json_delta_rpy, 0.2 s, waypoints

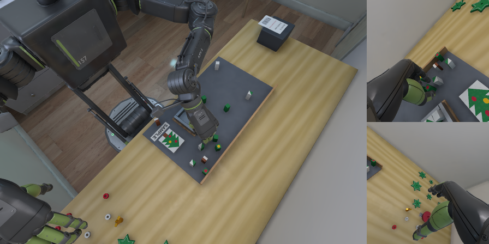R 479 -335 274, 0 0 -100, 100 0 0, 96, tips 15 -12 123, 21 106 124, 4 106 125, -13 107 122, -28 104 102. L 572 25 78, 2 1 -100, -98 22 -1, 11, tips 15 -29 125, 15 -65 126, 6 -44 73, -10 -41 66, -21 -39 59. Base. Camera 673 -151 672, -28 28 -92, 77 64 -4

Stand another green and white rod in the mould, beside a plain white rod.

{"right": {"position": {"x": -0.2, "y": 0.2, "z": 0.2}}, "left": {"position": {"x": 16.7, "y": -10.5, "z": -6.2}, "rotation": {"roll": -0.2, "pitch": 0.4, "yaw": -3.7}, "grip": 0.12, "thumb": {"thumb_x": 0.1, "thumb_y": 0.0, "thumb_z": 0.0}, "index": {"index_x": -0.8, "index_y": 0.7, "index_z": 0.0}, "middle": {"middle_x": 0.0, "middle_y": 0.0, "middle_z": 0.6}, "ring": {"ring_x": -0.1, "ring_y": -0.1, "ring_z": -0.2}, "little": {"little_x": 0.4, "little_y": 0.1, "little_z": 0.0}}}
